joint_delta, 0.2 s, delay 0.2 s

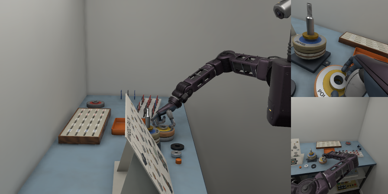R joints 94 57 -119 101 81 -20 49, 527 -158 947, -8 46 -88, 99 17 0, 31, tips 13 10 91, 13 69 91, 5 37 57, -8 34 51, -18 34 46. Torso joints 704. Base. Camera 369 1329 1492, 15 -95 -26, -99 -16 2

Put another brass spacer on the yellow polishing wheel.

R514506505510511484497499t500501500i500500500m500500505r500500504l500500503 B500500500
